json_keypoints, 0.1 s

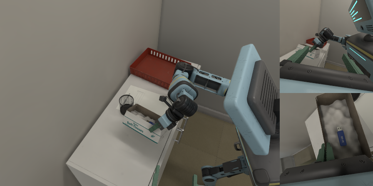R 524 -100 180, 61 8 -79, -50 -74 -46, 4. L 461 153 329, -20 -98 -6, -98 20 -5, 110. Camera 581 369 978, 1 -65 -76, -100 -3 1
{"right": {"points": [451.5, -108.9, 274.7, 530.3, -90.8, 185.2, 518.4, -108.3, 174.4]}, "left": {"points": [484.8, 270.2, 336.2, 397.5, 165.8, 325.7, 524.7, 139.7, 331.9]}}

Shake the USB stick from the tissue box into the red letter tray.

{"right": {"points": [436.7, -161.1, 294.8, 520.3, -139.2, 211.0, 509.7, -151.7, 199.5]}, "left": {"points": [484.7, 270.0, 336.6, 397.4, 165.6, 326.1, 524.6, 139.6, 332.3]}}
